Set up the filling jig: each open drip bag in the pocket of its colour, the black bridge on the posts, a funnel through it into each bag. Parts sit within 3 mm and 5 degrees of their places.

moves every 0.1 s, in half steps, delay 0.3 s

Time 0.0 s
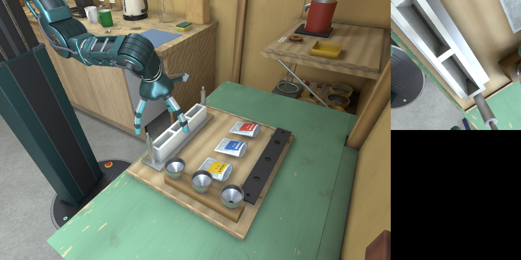C540 R474610390510599487487489401148t500416653i573542653m427542653e411553416

hold
R500498512499502497500t500506500i495497500m505497500
R500496528498506492500t500512500i490494500m510494500
R500494551498512485500t500511500i490494500m510494500
R499490572496516479500t500509500i491495500m509495500
R501488584495518476500t500506500i491495500m509495500
R502488587495520474500t500505500i491495500m509495500
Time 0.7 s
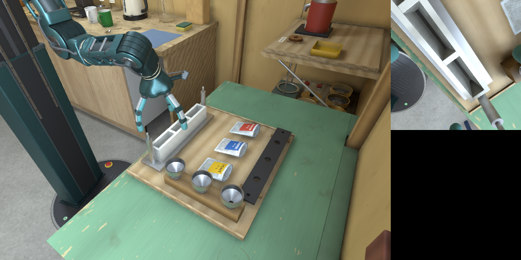C540 R474609394513598486484488402134t500425653i565538653m435538653e409555418

R501492584496520475500t500505500i497498500m503498500
R501500580495518476500t500507500i497498500m503498500
R500508563496514479500t500499500i495497500m505497500
R501514542498510485500t500510501i480489499m520489499
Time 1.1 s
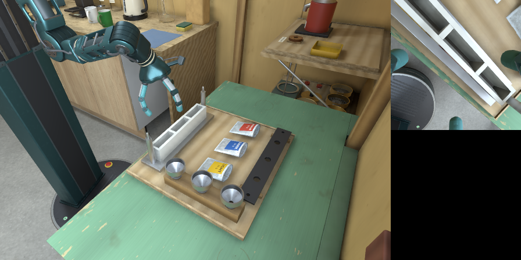C540 R474606411528594480468489406112t500433653i555532653m445532653e395562430

R501512522501506491500t500501500i499500500m501500500
R500508507t500507500i496498500m504498500
R500502500t500498499i509505500m491505500
Rt500499499
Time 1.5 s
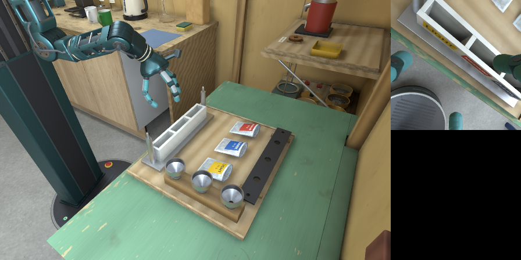C540 R475608423538589474458492410091t500440654i544525653m456525653e383564438

hold
hold
R505496491502504501500
R513488475504512505500
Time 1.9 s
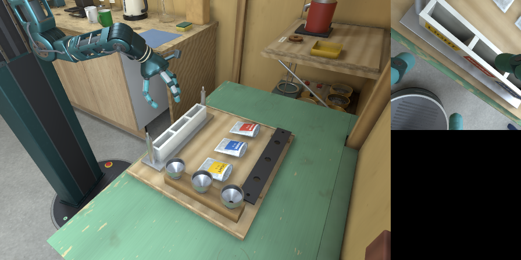C540 R475608423538589475457493410101t500440653i551529653m449529653e382564438

R524478456509520508500
R533468441513528510500
R535464433517532510500
R536462431517534510500
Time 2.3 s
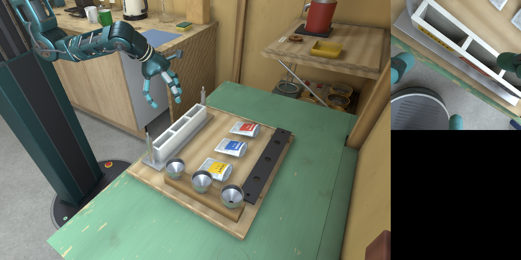C540 R476607420535590475452494412103t500440652i552530653m448530653e384564437

R535462433516534512500
R535462433516534512500
R534462432514532511500
R535462430514532511500
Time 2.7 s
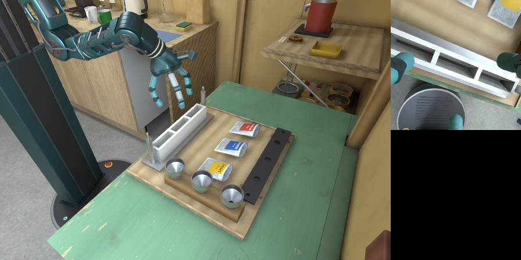C540 R484599406522595479434499425103t500440652i552530653m448530653e398561430

R537462429516534512500
R536464431516534512500
R535466430515532509500
R536466428515532509500
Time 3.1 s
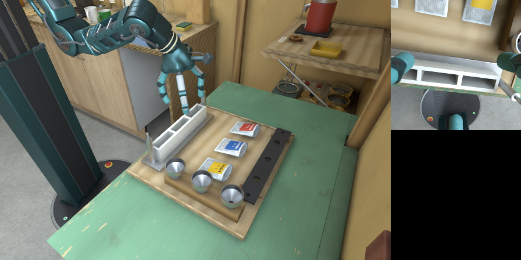C540 R491592392510599487418501443103t500440652i552530653m448530653e413554420

R537468429515532509500
R536472431514532511500
R529484440513528510500
R521494457509520505500
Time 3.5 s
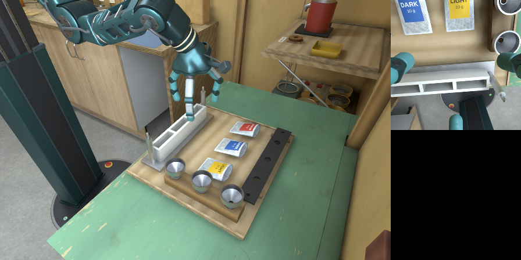C540 R498584377499600498406499465103t500440652i552530653m448530653e426541408

R513502475505512503500
hold
hold
hold
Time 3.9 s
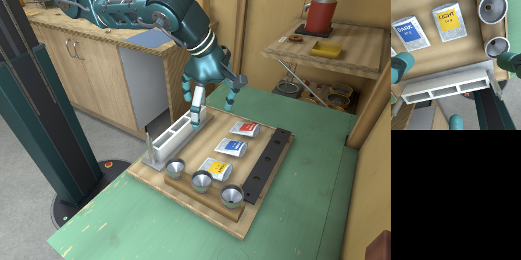C540 R504582366494600508402495482103t500440652i552530653m448530653e436523397

hold
B503500505
B510500519
B520501538
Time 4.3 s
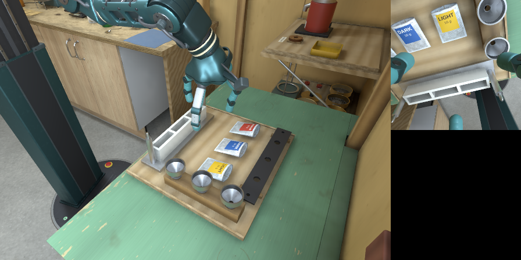C540 R504582366494599508402495483103t500440652i552530653m448530653e437520396

B528501554
R511506504 B533502562
B534502565
B532502561
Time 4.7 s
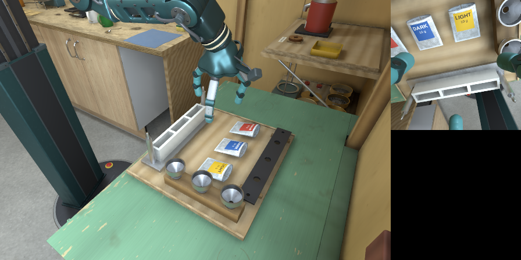C540 R514581375494600508403496476103t500440652i552530653m448530653e443520399

B527501549
B519501534
R492496498 B508500516
R494496494
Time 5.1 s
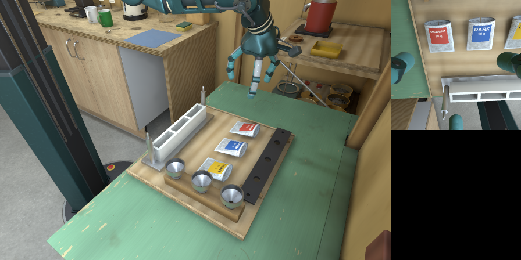C540 R540582402491599506409495459103t500440652i552530653m448530653e464520413

hold
hold
R500500500
hold
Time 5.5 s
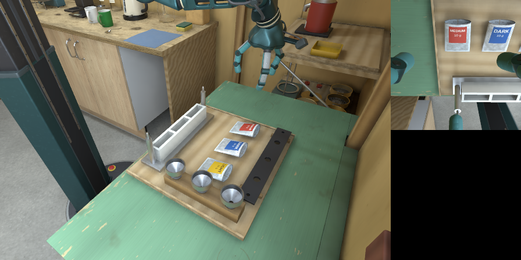C540 R544582409491599505411495455103t500440652i552530653m448530653e471520418

hold
hold
hold
hold
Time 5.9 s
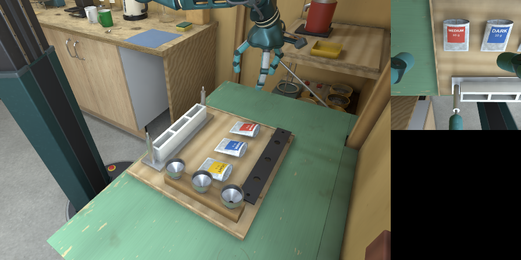C540 R544582409492599506411495455103t500440652i552530653m448530653e470520418

R500506500
R502518501e500518500
R502530501e500534500
R499542502e500544500
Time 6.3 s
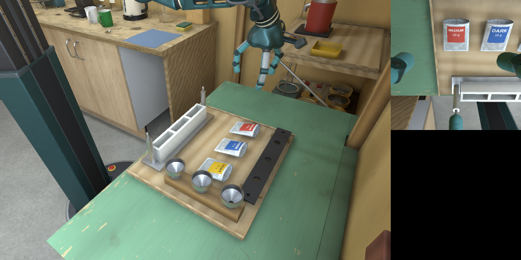C540 R544582409492599506411495455103t500440652i552530653m448530653e470520418

R500550500e500540500
R498552499e500540500
R500544500e500540500
R500540500e500542500
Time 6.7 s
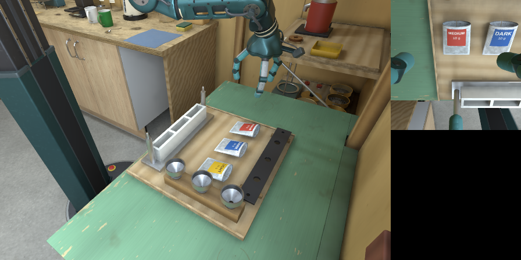C540 R544589409492599506411495455103t500440652i552530653m448530653e470526418

R500540500e500540500
R500540500e500540500
R500540500e500540500
R500536500e500540500
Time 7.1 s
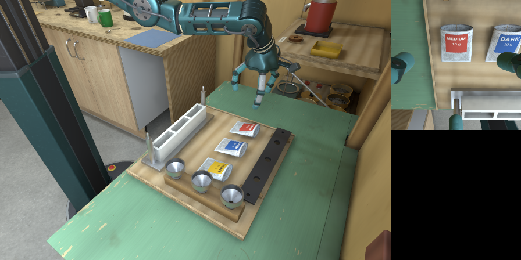C540 R544599409492599506411495455103t500440652i552530653m448530653e470534418

R500536500e500540500
R500538500e500540500
R500540500e500540500
R500540500e500540500
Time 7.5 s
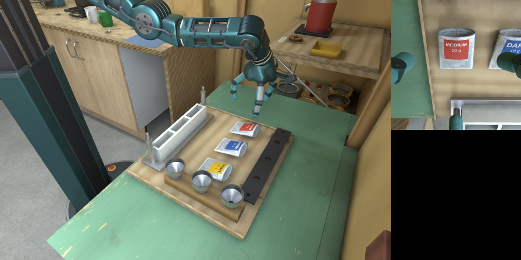C540 R544607409492599506411495455103t500440652i552530653m448530653e470543418

R500540500e500540500
R500536500e500540500
R500528500e500540500
R500516500e500528500
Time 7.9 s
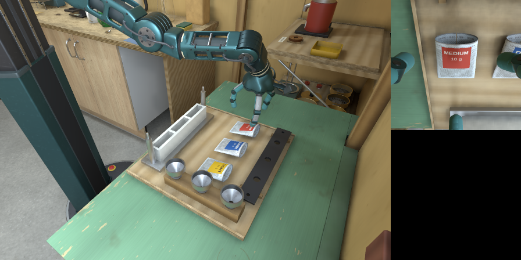C540 R544616409492599506411495455103t500440652i552530653m448530653e470551418

hold
hold
hold
hold
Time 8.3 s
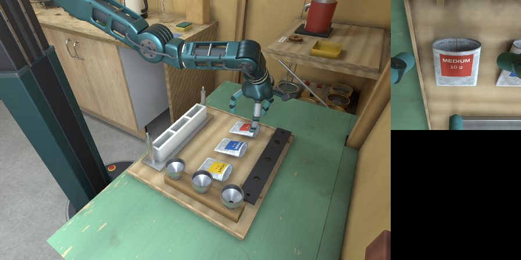C540 R544621409492599506411495455103t500440652i552530653m448530653e470559418

R500530500t500505500i498499500m502499500
R500558500t500507500i496498500m504498500
R500556500
R500534500t500502500i496498500m504498500
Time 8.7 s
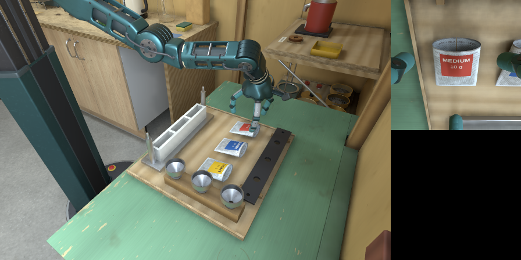C540 R544621409492600506411495455103t500440652i552530653m448530653e470559418

R500516500i496498500m504498500
R498508499t500502500
R501502498500502500500t500506499i493496499m507496499
R500502500t500501500i499500500m501500500
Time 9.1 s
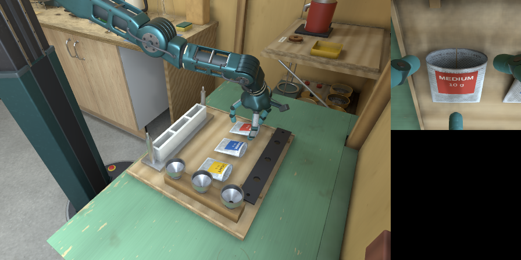C540 R544631409491599506411495455093t500446652i548527653m452527653e472555417

R500500500500500500500
hold
R500500500
hold
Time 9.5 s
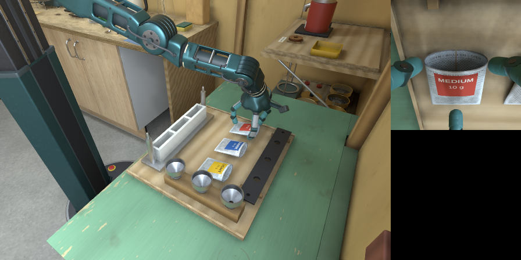C540 R544632409491599506411495455084t500449652i543525652m457525652e473553417

hold
Rt500503500i498499500m502499500
Rt500505500i496498500m504498500
Rt500505500
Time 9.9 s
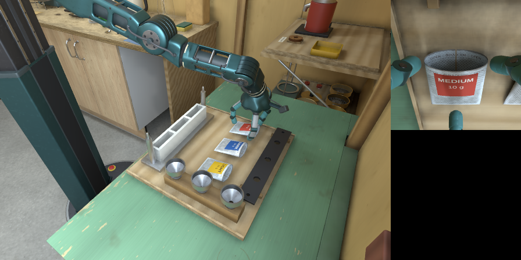C540 R544632409491599506411495455087t500448652i545526653m455526653e473553417

Rt500505500i496497500m504497500
Rt500501500i499499500m501499500
Rt500501500i498499500m502499500
Rt500502500i497499500
hold
Rm502499500
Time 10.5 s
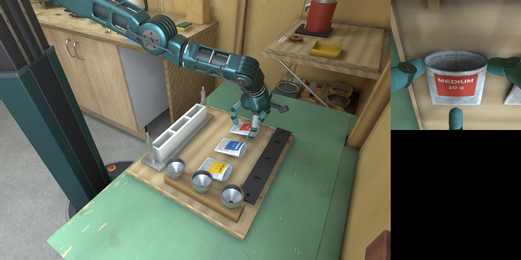C540 R544632409491599506411495455077t500453652i541524653m460523653e473553417

hold
R500498500
R500484500i498499499
R498470499
R489468498498500496500
R478472498493500491500
R469478498493500489500
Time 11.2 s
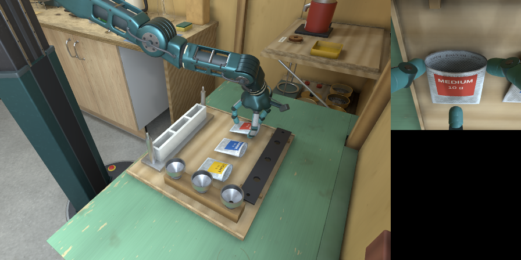C540 R544629408491599506411495455075t500454653i540523653m462522653e472555417

R467476497493500489500
R459470494489500487500i499499500
R447464492487500483500
R433462491486500477500
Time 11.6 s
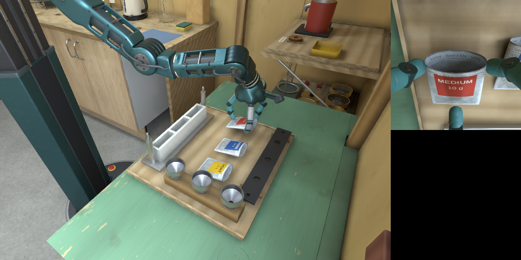C540 R539624408498600502411499455074t500454653i540523652m462522653e464570420

R422456491483500474500t500503499i498498500m501499499
R415454491480500472500
R411456489480500472500t500502500
R411460489480500472500
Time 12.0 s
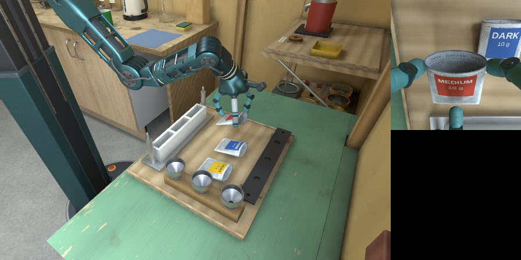C540 R528616406513599492411508455074t500454653i540523652m462522653e450584423

R409462488480500472500
R409468488480500472500
R410478486481500473500
R419492487482500475500
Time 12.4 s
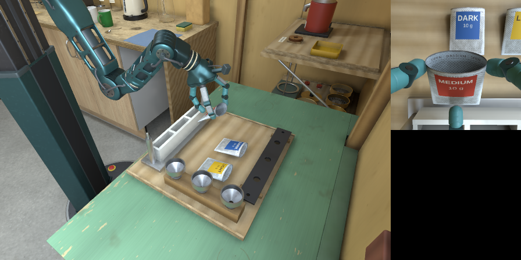C540 R509607403534591478414521453073t500455652i540523652m463521652e430597428

R442510491486500480500
R468518495491502488500
R488514497
hold
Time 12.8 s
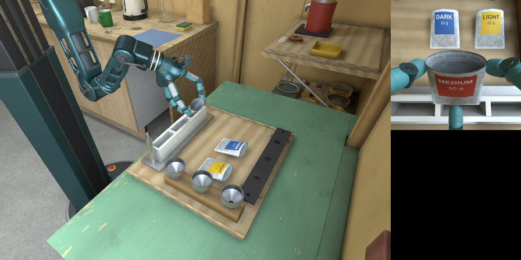C540 R492603400551580467419531450072t500455653i539523652m463521652e407603436

hold
hold
R493522503501496498500
R486540508
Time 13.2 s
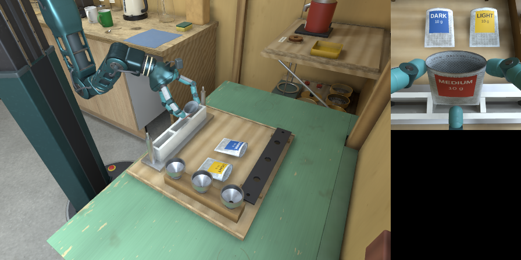C540 R489605400553577464420532450072t500455653i539523652m463521652e399603441

R478532513501496498500
R476510516
R477500514
R481500512501500503500
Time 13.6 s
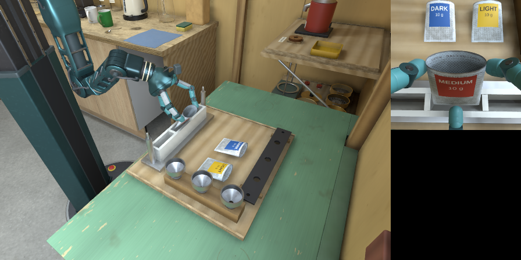C540 R487610401555577466421533448072t500455653i539523652m463521652e396603444

R484502511t500502500i498499500m501500500
R484508511501500503500t500501500i500500501m499500500
R488514509i500500501
R492512505t500499500i501500500
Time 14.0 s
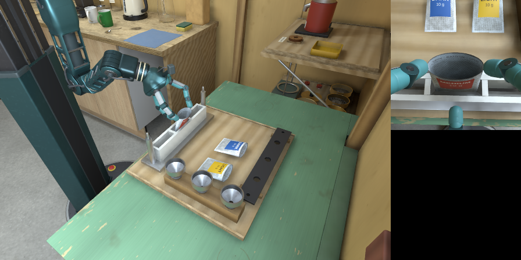C540 R483610404555577467421533448070t500456652i538522652m463521652e391603447

hold
hold
R500502500t500499500m499501501
Rt500493500i506503500m494504501
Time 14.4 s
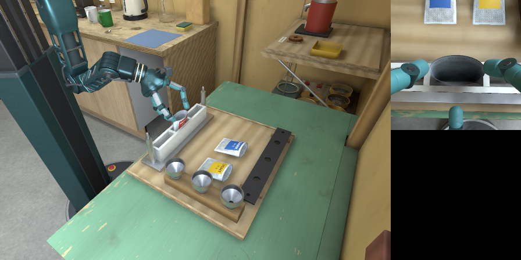C540 R481613405554577467421532448070t500456652i538522653m462522652e387602450

R500498500t500488500i510506500m489506500
R500492500t500485500i513508500m487507500
R500484500t500490500
R500474500
R500466500
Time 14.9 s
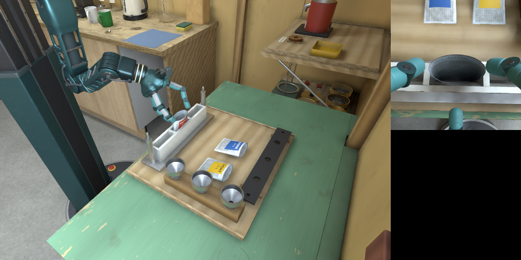C540 R481613405554577467421532448083t500450653i543525653m457525653e387602450

R503458499502500501500
R517446494506500510500
R534440485512500519500
R563452472517500526500
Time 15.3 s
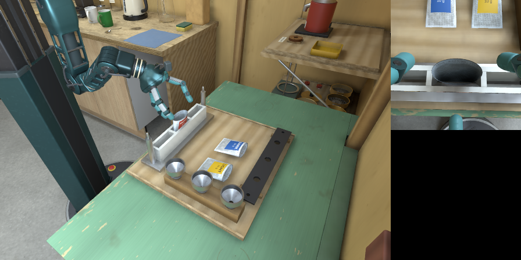C540 R481608405554577467421532448103t500440653i552530653m448530653e389602448

R589474460520502533500
R603492456522502534500
R604506457521500531500
R602520458519500530500
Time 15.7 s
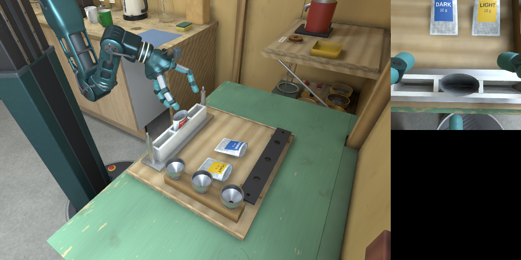C540 R487597402544585473418527450103t500440653i552530653m448530653e411602433

R599532459519500530500
R590540463519500527500
R580544466518500525500
R566548472514500523500
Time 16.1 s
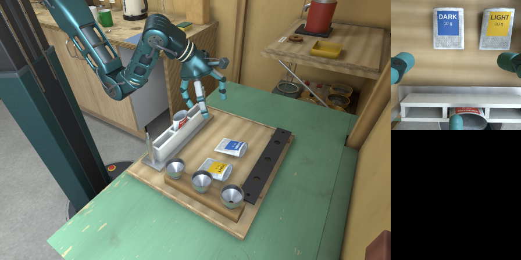C540 R508598394521597487412513454103t500440653i552530653m448530653e439590418

R547550479512500519500
R535552484510500515500
R527552486509500512500
R509548493509500512500
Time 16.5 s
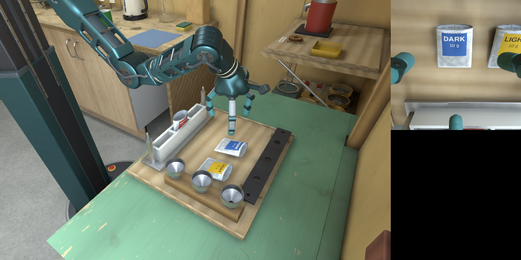C540 R525607388500600500411500455103t500440653i552530653m448530653e455574410

R493542500507502511500
R490526501
R496510500502500501500
hold
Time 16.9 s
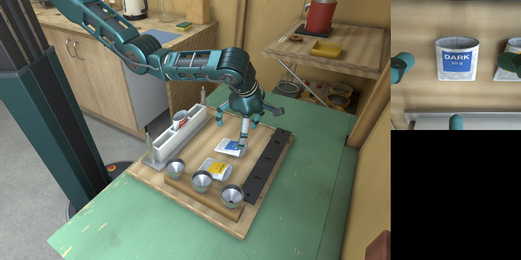C540 R530617385488599507411493454103t500440653i552530653m448530653e463561405

hold
R500530500t500505500i497498500m502499500
R502556501t500507500i496498500m504498500
R501552503i496498500
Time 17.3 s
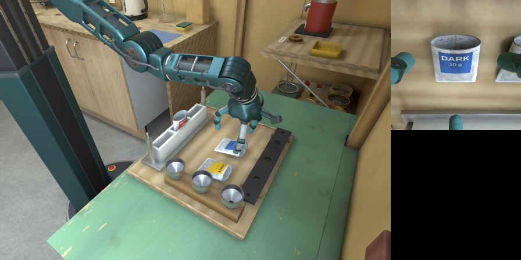C540 R528621386485598510411491455103t500440653i552530653m448530653e464560405

R502530501t500502500i496498500m504498500
R500518500i496498500m504498500
Rt500501500
R501502498
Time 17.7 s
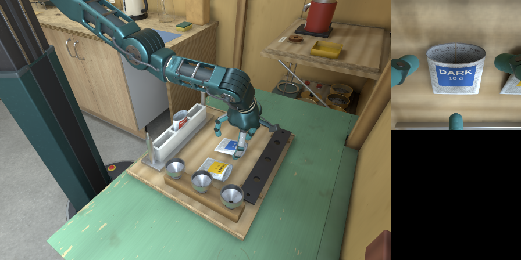C540 R528629386485598510411491455095t500446653i549528653m451528653e465558404

hold
R500500500t500501500
hold
hold
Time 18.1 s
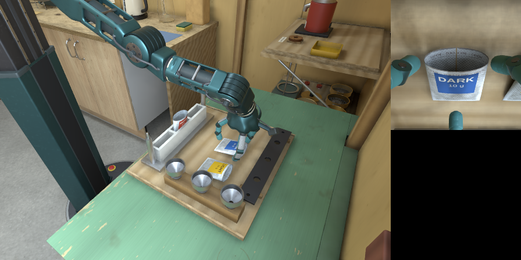C540 R528631386485598509411491455089t500447653i546526653m454526653e466556404

Rt500503500i498499500m502499500
Rt500505500i496498500m504498500
Rt500505500i496498500m504498500
Rt500505500i496498500m504498500
Rt500504500i496497500m504497500
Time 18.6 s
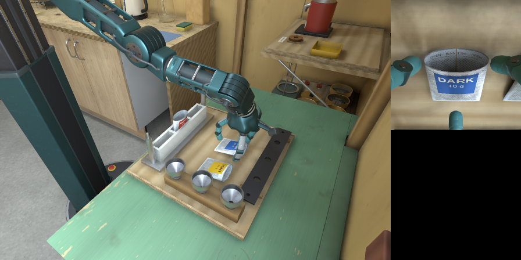C540 R528631386485598509411491455087t500448653i545526653m455526653e466556404

Rt500502500i498499500m502499500
hold
hold
hold
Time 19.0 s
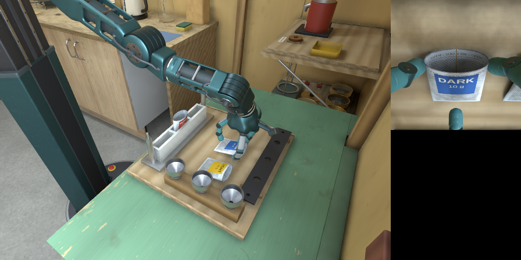C540 R528631386485598509411491455077t500454653i541524653m459524653e466556404

Rt500502500i497498500m501499500
R500498500
R500492500
R498484499
R492478498496500495500
R481476496493500491500
R473476498492500490500
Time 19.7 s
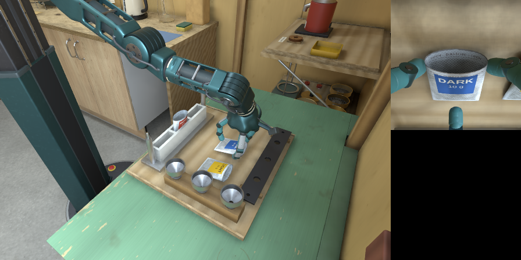C540 R528630386485598509411491455075t500454653i540523653m461523653e465557404

R473474495491500488500
R464470495489498484500
R451462492484498479500
R439456489481500477500
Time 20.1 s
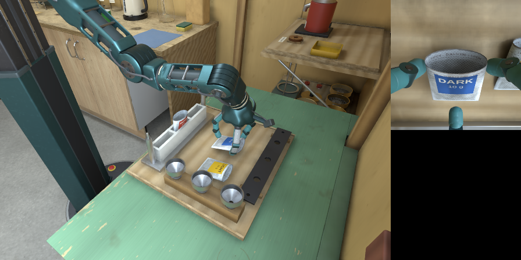C540 R525625385492600504411495455075t500454653i540523653m461522653e458569407

R427452489479500473500
R421452492476498470500
R415456494476498470500
R414460496476500470500
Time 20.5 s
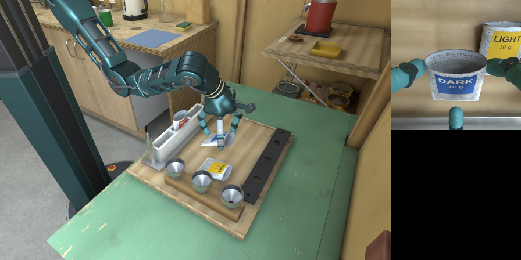C540 R514617382508599493411504455074t500454653i540523653m461522653e445583412

R413464497476500470500t500502499i499499499
R411472501476498470500
R412482508477498472500
R418490512479500473500i499499500
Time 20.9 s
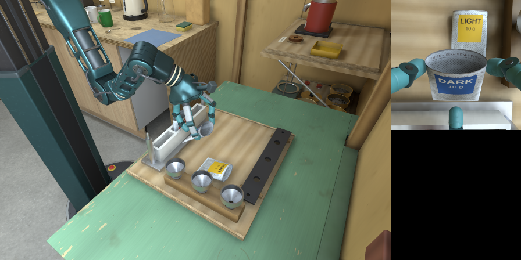C540 R497607381531592476414516452074t500454653i540523653m461522653e426596419

R438498514483500478500t500501500i499498500
R461504511489500487500
R484504504494500494500
hold
